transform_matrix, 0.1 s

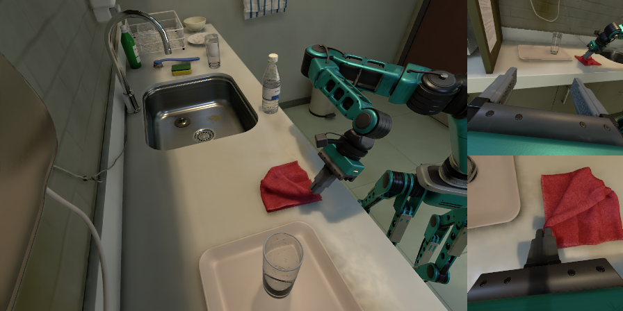R 294 -464 63, 28 -39 -88, -82 -57 0, 2. L 431 115 179, 30 -95 -11, -95 -30 -5, 94. Camera 748 -523 592, -68 -25 -69, -30 95 -5
right matrix: 0.504 -0.818 0.277 0.294 -0.717 -0.575 -0.394 -0.464 0.481 0.000 -0.877 0.063; gripper: 0.002
left matrix: -0.010 -0.954 0.300 0.431 -0.121 -0.296 -0.947 0.115 0.993 -0.046 -0.113 0.179; gripper: 0.094

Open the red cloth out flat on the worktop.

right matrix: 0.485 -0.833 0.267 0.278 -0.730 -0.553 -0.401 -0.476 0.481 0.000 -0.877 0.083; gripper: 0.004
left matrix: -0.011 -0.954 0.300 0.431 -0.121 -0.296 -0.947 0.115 0.993 -0.046 -0.112 0.179
